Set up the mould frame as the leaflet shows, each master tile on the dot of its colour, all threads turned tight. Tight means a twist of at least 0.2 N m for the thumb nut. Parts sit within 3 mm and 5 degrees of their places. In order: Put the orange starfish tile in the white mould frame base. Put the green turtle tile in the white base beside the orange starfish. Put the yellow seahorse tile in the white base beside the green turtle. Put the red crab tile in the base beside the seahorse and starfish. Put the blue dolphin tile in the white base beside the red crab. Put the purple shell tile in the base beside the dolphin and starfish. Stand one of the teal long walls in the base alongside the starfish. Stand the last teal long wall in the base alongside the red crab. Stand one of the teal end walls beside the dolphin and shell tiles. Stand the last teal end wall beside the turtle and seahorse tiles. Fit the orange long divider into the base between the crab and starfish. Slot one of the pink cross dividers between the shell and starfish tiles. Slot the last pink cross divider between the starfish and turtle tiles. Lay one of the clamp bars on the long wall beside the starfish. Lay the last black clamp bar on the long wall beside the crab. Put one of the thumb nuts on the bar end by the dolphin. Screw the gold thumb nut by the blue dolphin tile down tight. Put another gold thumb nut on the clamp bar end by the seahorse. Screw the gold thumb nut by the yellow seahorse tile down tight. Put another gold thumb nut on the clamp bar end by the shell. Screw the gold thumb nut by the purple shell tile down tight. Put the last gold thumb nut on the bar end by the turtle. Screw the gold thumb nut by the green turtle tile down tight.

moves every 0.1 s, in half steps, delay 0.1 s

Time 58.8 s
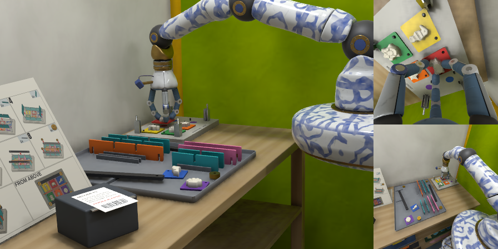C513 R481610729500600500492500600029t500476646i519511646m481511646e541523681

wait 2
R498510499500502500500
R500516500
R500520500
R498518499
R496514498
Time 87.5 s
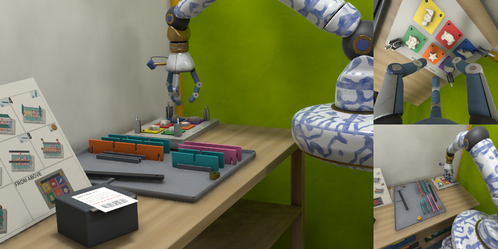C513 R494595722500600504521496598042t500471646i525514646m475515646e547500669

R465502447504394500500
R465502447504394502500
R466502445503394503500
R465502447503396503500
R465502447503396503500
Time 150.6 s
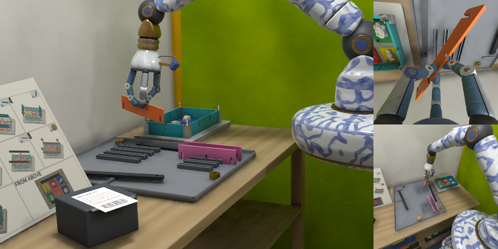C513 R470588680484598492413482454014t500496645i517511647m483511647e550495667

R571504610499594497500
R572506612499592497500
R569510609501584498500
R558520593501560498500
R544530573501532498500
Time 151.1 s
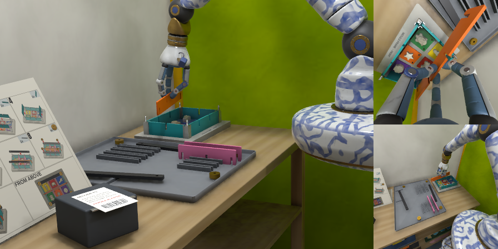C513 R489588709483598505407483533014t500496645i517511647m483511647e559488669

R523536541501512498500
R510536518
R499528502
R496518498
R496508498
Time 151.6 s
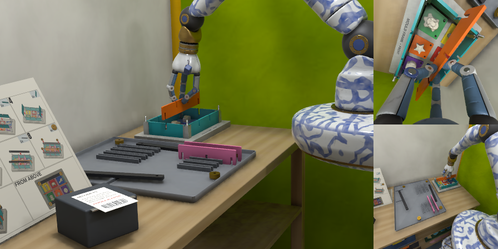C513 R496596720485599507413483547014t500496645i517511647m483511647e558490673

hold
hold
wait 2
R502510501
R504520500497502501500
R504526500
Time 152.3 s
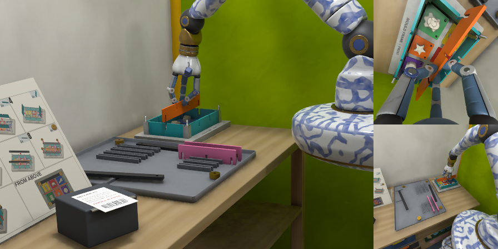C513 R496598720485599507413483547014t500496645i517511647m483511647e558490674

R500526500
R496520500
R496514498
hold
R498504499
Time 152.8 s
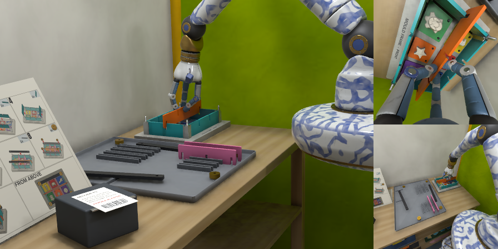C513 R497602720485599507414483547014t500496645i517511647m483511647e557492675

hold
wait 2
R496512498
R497524501498498499500
R497532501
R498530499
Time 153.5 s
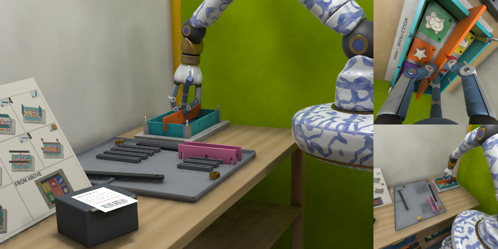C513 R497605720485599506413484547014t500496645i517511647m483511647e557494676

R496524498
R496516498
hold
hold
hold
hold
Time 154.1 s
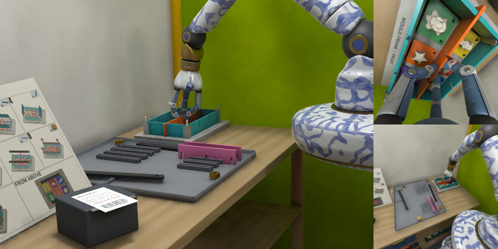C513 R497609720485599506413484547014t500496645i517512647m483512647e555496677

hold
Rt500506497i500499500m500499500
Rt500501500i499500500m501500500
Rt500499500i501500500m499500500
Rt500498500i502500500m498500500
Rt500497500i503500500m497500500
Rt500497500i504500500m497500500
Rt500487500i506502499m494502499
Rt500487501i505501499m495502500
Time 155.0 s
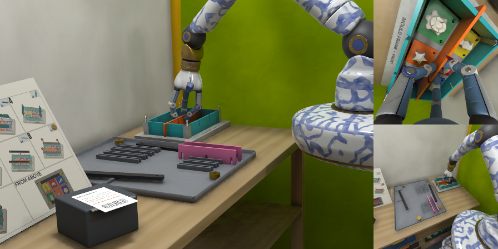C513 R497609720485599506413484547020t500492645i519513647m481513647e555496677

Rt500489501i502500499m497501500
Ri499499500m500499500
Ri497498500m502498500
Ri497497500m503497500
Ri497498500m503497500
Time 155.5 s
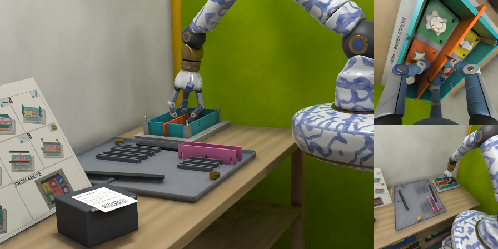C513 R497609720485599506413484547032t500478646i521513647m478513647e555496677

Ri498498500
Rm502499500
hold
R498494499
R498476499
R498458495
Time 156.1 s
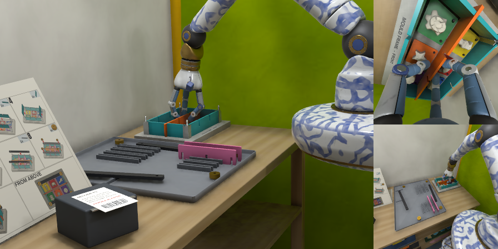C513 R497607720485599506413484547028t500478646i519511647m481511647e555496677

R500448485
R504452458501484498500
R507464422501460498500
R513480391500432500500
R516492375500408500500
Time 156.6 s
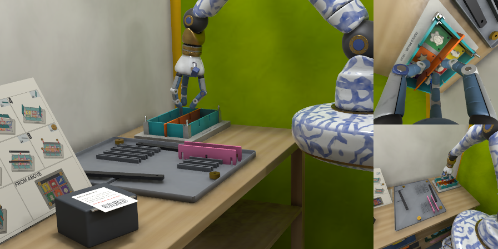C513 R498596709484599503406484530028t500478646i519511647m481511647e561487672

R517500367502392501500
R516502364500390500500
R514504364499388502500
R515504362497386501500
R515510372498404499500e504492486
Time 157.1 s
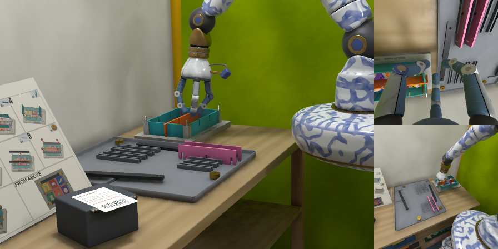C513 R503595674486598490421483441028t500478646i519511647m481511647e569479667

R513520385498430499500
R508530416498460499500
R504534453498482499500
R499532478
R497522492
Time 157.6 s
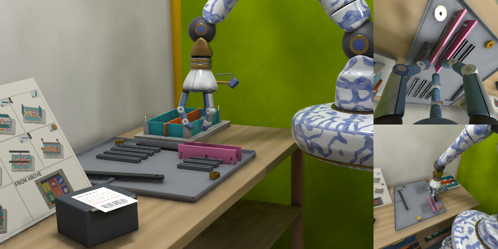C513 R507601652493598484456483412028t500478646i519511647m481511647e566480664

R497514497
hold
hold
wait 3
R496516498t500496500i503502500m496502500
R496528498500502500500
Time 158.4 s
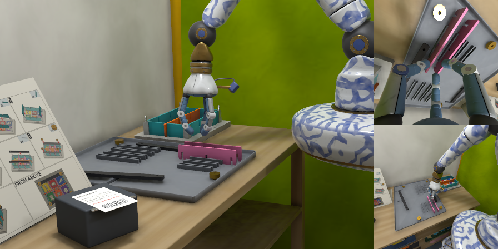C513 R507603651493598484455482412028t500478646i519511647m481511647e564481664

R497538497
R497540497
R498534499
R497526501
R497516501
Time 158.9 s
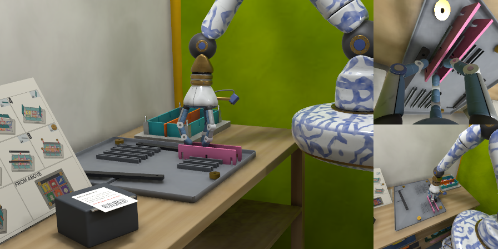C513 R507611651493598484455482413035t500474646i522513647m477513647e560485665

R497512501
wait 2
R498502499
hold
Rt500506501i494497500m505497500
Rt500509499
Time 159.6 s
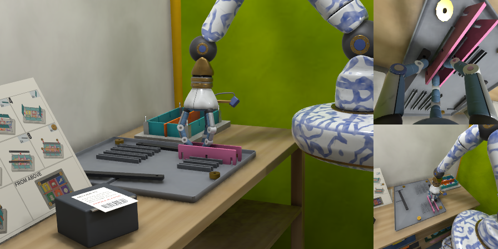C513 R507612651492598484455482413035t500474646i522513647m477513647e559486666

Rt500510499m505497500
Rt500511497m503498500
Rt500511497
Rt500511497
Rt500511496
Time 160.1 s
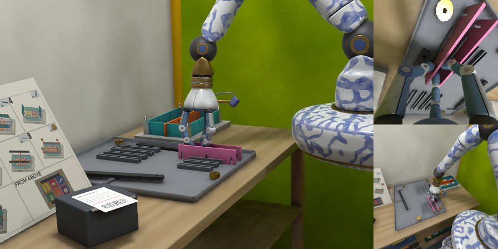C513 R507612651492598484455482413017t500489644i516510647m483510647e559486666

Rt500510497i500499500
Rt500510496i500497499m501498499
Rt500510496i501495498m501496498
Rt500511495i500492498m502493498
Ri499490497m502490497
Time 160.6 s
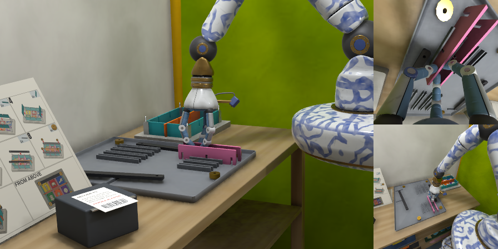C513 R507612651492598484455482413014t500496644i517512647m483512647e559486666

Ri498489497m503489497
R496500498
R496486498
R498468499
R497438501
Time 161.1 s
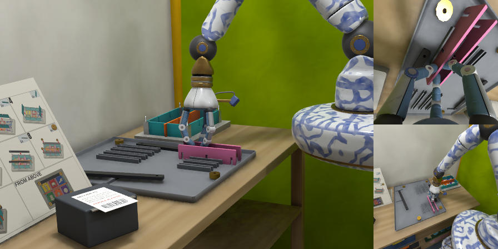C513 R507611651492598484455482413014t500496645i517512647m483512647e559485665

R497416507
R493414530
R487426556
R479452589500500500500
R476476614500502500500
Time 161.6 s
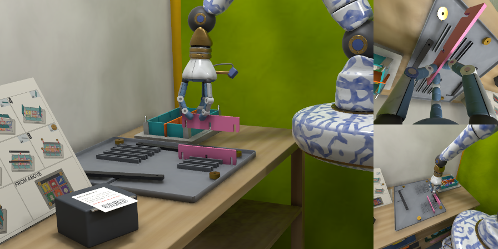C513 R506592657492598484455482413014t500496645i517511647m483512647e571477665

R475494625
R474500629
R474504629
R474506629
R473506631502502501500
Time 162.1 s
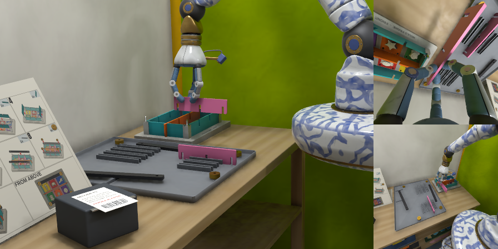C513 R500588689492598484454482413014t500496645i517511647m483511647e570484678

R474504629
R474506629
R477510622500502500500
R479520603
R482530578
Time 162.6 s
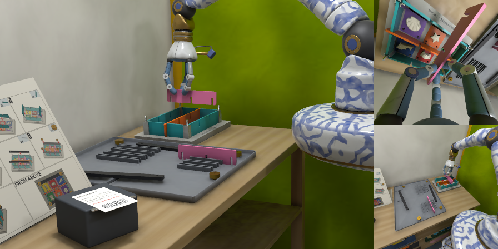C513 R494589722492598484454482413014t500496645i517511647m483511647e564500693

R487534542
R492534516
R497526503
R496516498
R496508498
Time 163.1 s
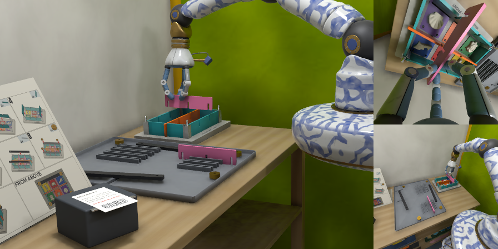C513 R492596733492598484453482413014t500496645i517511647m483511647e560512698

hold
hold
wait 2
R497512497507504499500
R497522492511506496500
R497528492508504497500
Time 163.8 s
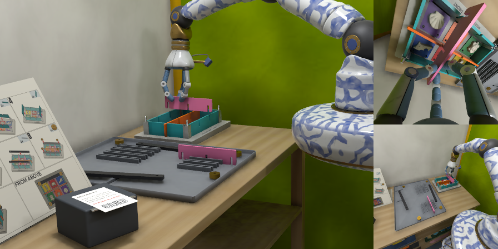C513 R492597733492599486452484414014t500496645i517511647m483511647e560511697

R498528499
R499522502
R498514499
R496508498
hold
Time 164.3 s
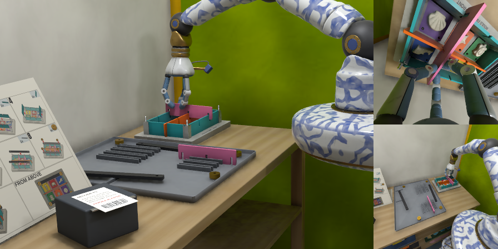C513 R492602732493599489451487414014t500496645i517511647m483511647e559511697

hold
hold
hold
R497514501
R497526501501498498500
R496532500
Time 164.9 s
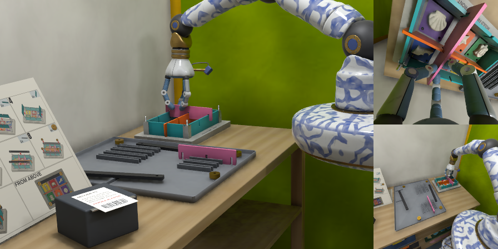C513 R492604733493599489451487414014t500496645i517511647m483511647e559512697

R496530498
R496524498
R498516499
R497510501
Ri499498500m502492498
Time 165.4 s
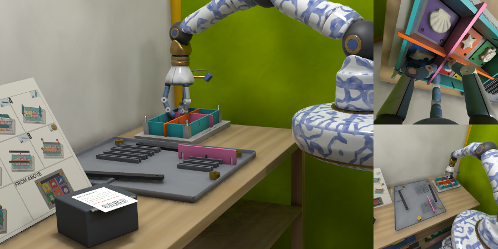C513 R492609733493599490451488413013t500496645i517511646m484511647e557515697

R496506498500500500500i499497501
R496506498i499495500
Ri499492499
Ri498490497
Ri498489496
hold
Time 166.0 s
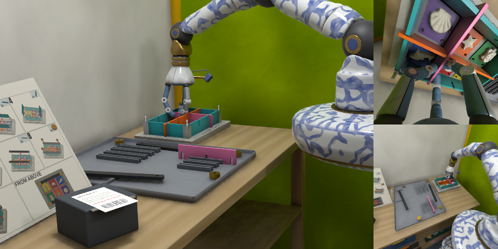C513 R492609733493599490452488413013t500496645i517511647m484512647e558515698

Rt500508496i500499500m502495499
Rt500503498m500498499
Rt500499500i500500501m499500500
Rt500498500i501500500m498500500
Rt500498500i502500500m497500500
Rt500498500i503501500m496501500
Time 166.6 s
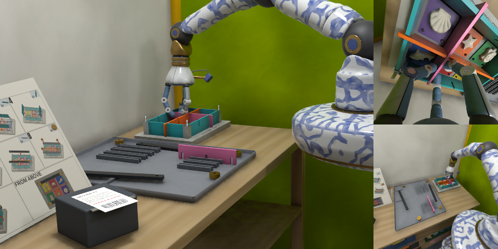C513 R492609733493599490452488413016t500494645i517513648m484513647e558515698

Rt500492500i505502499m493503500
Rt500486501i505501500m491502501
Rt500489501i506501499m490502501
Ri506500500m489501502
Ri506500500m488501502
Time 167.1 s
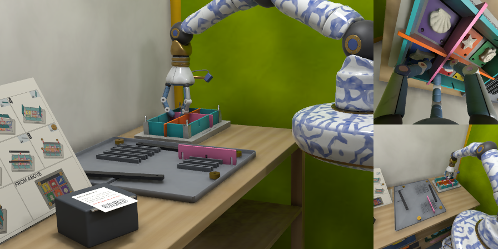C513 R492609733493599490452487413027t500481646i519513646m483514645e558515698

Ri506500501m488501502
Ri507500501m487501502
Ri507500502m487501503
Rm486501503
Ri507500502m485501503
R496506500i507500502m485501504
R496492500m484501504
R496474500i507500502m484501504
R496454494m486501503
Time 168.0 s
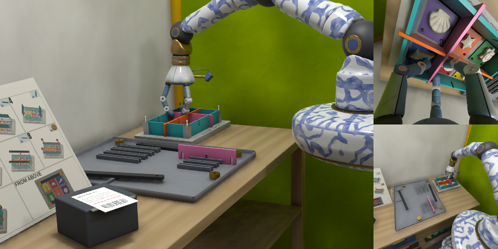C513 R492608732493599489452487413032t500480646i523513646m478513646e558514697

R498446481i497500500m490501502
R504452449i493499499m505500499
R508468416i492498499m512499498
R509484390498498499500i494498499m514498498
R510496377i496498500m511497499
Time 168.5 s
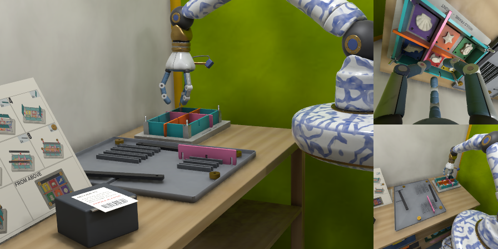C513 R493596723493599490451488414035t500480646i522512647m471514648e561502692

R513502372496498500500m507497499
R513502367
R514502370496498498500
R512502369496496498500
R512502369496496500500
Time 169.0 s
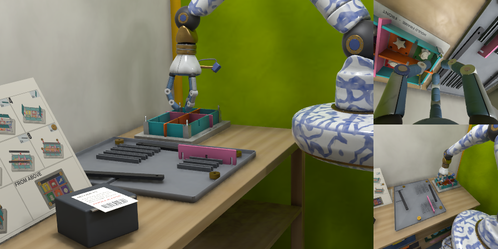C513 R497595690492599488452486413025t500480646i518510647m482510647e565487678

R514504370
R514506370496498500500
R512508373
R511516390
R507524413
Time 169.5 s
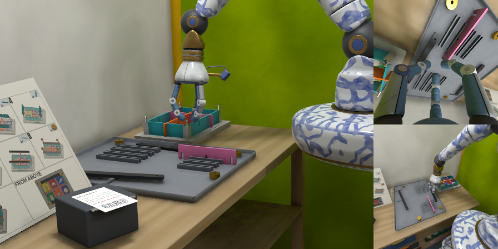C513 R501595656492599485454483413025t500480646i518510647m482510647e566480665

R503530446
R501530474
R497524492
R496516498
R496510498
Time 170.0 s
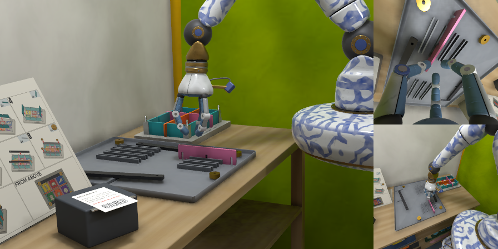C513 R503601644492598485454483413025t500480646i518510647m482510647e562481660

hold
hold
hold
hold
R496516498t500494500i505503500m496503500
R495530497
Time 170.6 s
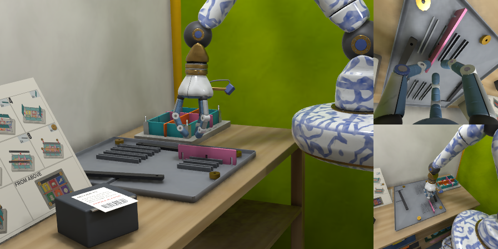C513 R503602644492598485454483413025t500480646i518510647m482510647e562482660

R494540495
R494542495m498501500
R496536498
R497526501
R499516502
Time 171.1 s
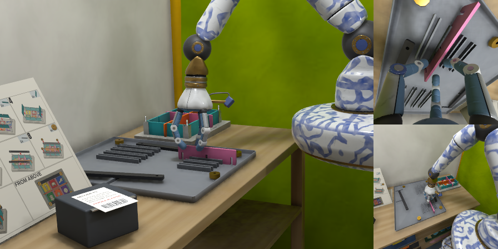C513 R502611643492598485454483413036t500474646i523513647m478513647e556486661

R499512502
hold
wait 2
Rt500506502i494497500m505497500
Rt500509500
Rt500510499m505497500
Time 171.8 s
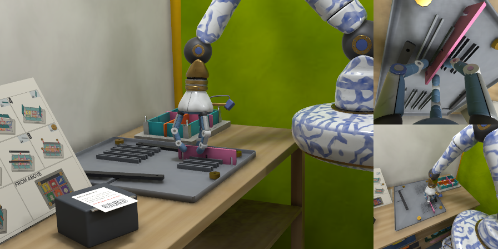C513 R503612643492598485454483413034t500475647i522513647m478513647e555487661

Rt500512497
Rt500512496
Rt500512496
Rt500511496
Rt500510496i499498499m501499500
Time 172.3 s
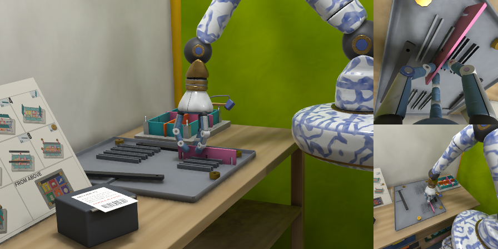C513 R503612643492598485454483413016t500492644i517511647m483510647e556487661

Rt500511496i499496499m501497500
Rt500511495i499494498m501494499
Ri499491498m501491498
Ri498489496m502489496
R496500498i496489496m503489496
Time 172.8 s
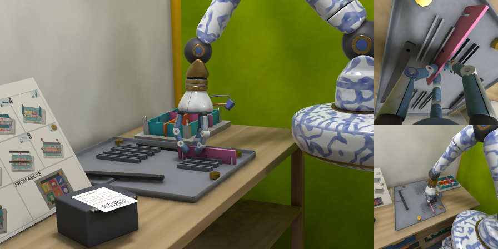C513 R503612644492598485454483413014t500497644i517512647m483512648e556487661

R498486499
R498464499
R497434503
R495410511
R489412534
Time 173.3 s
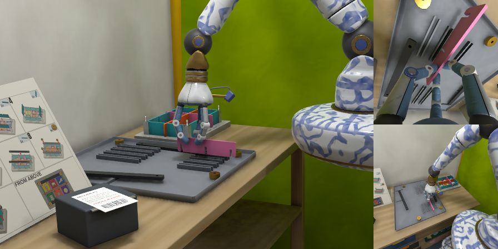C513 R503604644492598485454483413014t500496645i517512647m483511647e560483661

R480428563
R470458599
R464482622e503514546
R462498630
R461502632
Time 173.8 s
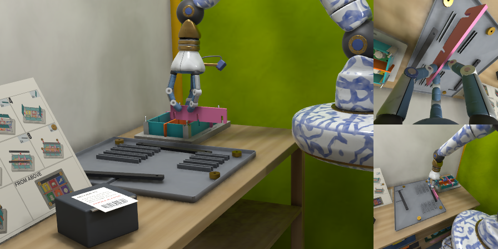C513 R498588663492598484454482413014t500496645i517511647m483511647e567480667

R461504632500502500500
R462504635
R461506632
R463510628
R468520613
